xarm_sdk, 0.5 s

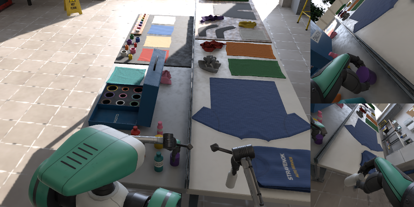R 429 -384 1071, -1 0 -100, 100 -1 -1, 16, tips 15 30 124, 25 62 126, 7 59 125, -10 43 56, -22 42 51. L 618 -73 856, 0 0 -100, -100 -7 0, 44, tips 15 -15 124, 24 -74 125, 7 -75 125, -10 -42 56, -22 -41 51. Base. Camera -468 -380 2002, 76 29 -58, 36 -93 0
right.set_servo_cartesian([428.6, -383.8, 1071.2, -179.6, 0.0, 89.4])
right.set_gripper_position(140)
right.move_thumb(15.4, 29.7, 124.3)
right.move_index(24.5, 62.1, 126.0)
right.move_middle(6.7, 58.7, 125.2)
right.move_ring(-10.1, 42.9, 56.0)
right.move_little(-21.9, 41.8, 50.6)
left.set_servo_cartesian([617.6, -72.7, 856.1, -179.8, -0.1, -86.0])
left.set_gripper_position(394)
left.move_thumb(14.9, -15.1, 124.2)
left.move_index(24.1, -74.2, 125.4)
left.move_middle(6.6, -74.8, 124.9)
left.move_ring(-10.1, -42.0, 56.2)
left.move_little(-21.9, -41.5, 51.1)
base.move(0.0, 0.0, 0.0)

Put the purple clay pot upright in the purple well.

right.set_servo_cartesian([428.5, -383.8, 1071.6, -179.6, 0.0, 89.4])
right.set_gripper_position(4)
right.move_thumb(18.7, 47.0, 119.5)
right.move_index(20.9, 47.1, 120.1)
right.move_middle(6.6, 55.2, 123.8)
right.move_ring(-10.2, 43.2, 55.9)
right.move_little(-21.4, 41.3, 50.7)
left.set_servo_cartesian([617.3, -73.1, 880.6, -179.8, -0.1, -86.1])
left.set_gripper_position(261)
left.move_thumb(16.2, -35.8, 120.3)
left.move_index(22.7, -62.9, 123.3)
left.move_middle(6.4, -64.3, 122.1)
left.move_ring(-10.5, -41.6, 56.7)
left.move_little(-21.2, -40.7, 51.6)
